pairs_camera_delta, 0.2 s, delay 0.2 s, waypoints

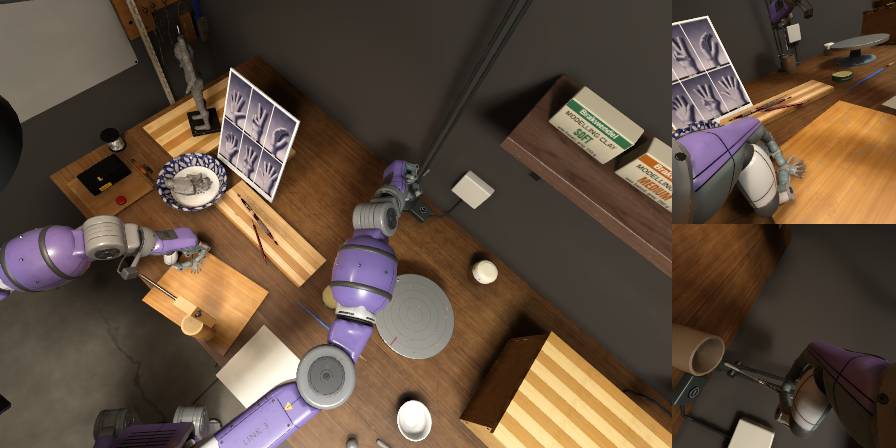R 198 -101 812, 81 -3 58, -27 -90 34, 0, tips 18 39 106, 19 53 108, 7 45 63, -10 43 56. L -353 98 847, 6 60 80, -77 53 -35, 0, tips 18 -35 106, 19 -55 107, 6 -45 63, -10 -43 56. Camera 870, 14 -39 -91

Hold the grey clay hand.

R: position x=+0 y=+0 z=+0 rotation rx=-0.2 ry=-0.2 rz=-0.4 grip=+1 thumb thumb_x=+3 thumb_y=+14 thumb_z=-7 index index_x=+4 index_y=-17 index_z=-14 middle middle_x=+0 middle_y=+0 middle_z=+1 ring ring_x=+0 ring_y=+0 ring_z=+0 | L: position x=+0 y=+0 z=+1 grip=+1 thumb thumb_x=+1 thumb_y=-6 thumb_z=-2 index index_x=+1 index_y=+5 index_z=-3 middle middle_x=+0 middle_y=+0 middle_z=+0 ring ring_x=+0 ring_y=+0 ring_z=+0
